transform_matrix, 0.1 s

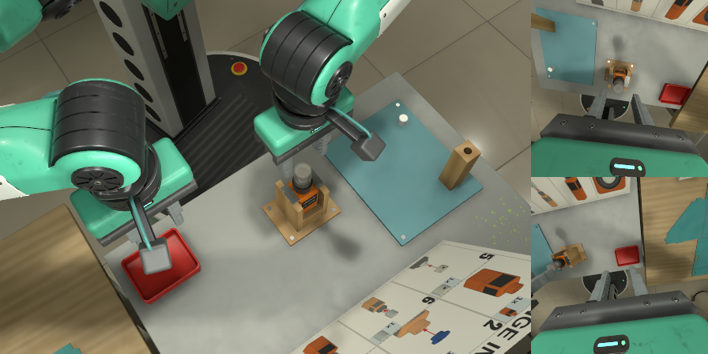R 416 -397 248, 0 1 -100, -25 -97 -1, 36. L 470 -199 191, 0 0 -100, -25 -97 0, 46. Camera 681 -475 856, -31 30 -90, 76 65 -4
right matrix: 0.967 -0.253 0.005 0.416 -0.253 -0.967 0.006 -0.397 0.003 -0.007 -1.000 0.248; gripper: 0.036
left matrix: 0.968 -0.252 -0.004 0.470 -0.252 -0.968 0.000 -0.199 -0.004 0.001 -1.000 0.191; gripper: 0.046

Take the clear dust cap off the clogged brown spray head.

right matrix: 0.968 -0.253 0.005 0.416 -0.253 -0.968 0.006 -0.397 0.003 -0.007 -1.000 0.249
left matrix: 0.967 -0.254 -0.002 0.471 -0.254 -0.967 -0.001 -0.198 -0.002 0.001 -1.000 0.183
